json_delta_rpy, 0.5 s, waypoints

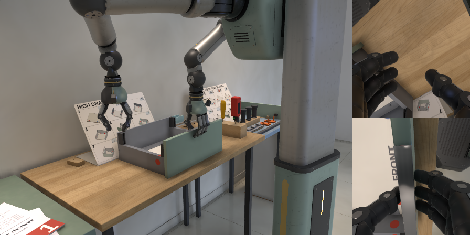R 353 85 144, 4 0 -100, -97 -24 -4, 10, tips 0 -17 144, 23 11 146, 0 11 146, -23 11 145. L 363 444 240, 1 0 -100, 49 87 0, 36, tips 0 28 145, 23 -26 146, 0 -26 146, -23 -26 146. Base. Camera -609 865 521, 79 -56 -24, -58 -81 -4

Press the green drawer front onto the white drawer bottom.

{"right": {"position": {"x": -0.5, "y": -0.5, "z": 0.4}, "rotation": {"roll": -0.1, "pitch": -0.1, "yaw": 0.0}, "grip": 0.22, "thumb": {"thumb_x": 0.0, "thumb_y": -10.4, "thumb_z": -0.1}, "index": {"index_x": 0.0, "index_y": 10.7, "index_z": 0.8}, "middle": {"middle_x": 0.0, "middle_y": 10.7, "middle_z": 0.8}, "ring": {"ring_x": 0.0, "ring_y": 11.2, "ring_z": 0.7}}, "left": {"position": {"x": -0.2, "y": -0.1, "z": -0.1}, "thumb": {"thumb_x": 0.0, "thumb_y": 0.1, "thumb_z": -0.1}, "index": {"index_x": 0.0, "index_y": -0.1, "index_z": -0.1}, "middle": {"middle_x": 0.0, "middle_y": 0.0, "middle_z": -0.2}, "ring": {"ring_x": 0.0, "ring_y": -0.1, "ring_z": -0.1}}, "base": {"forward": -0.1, "left": 0.1, "turn_left": 0.0}}
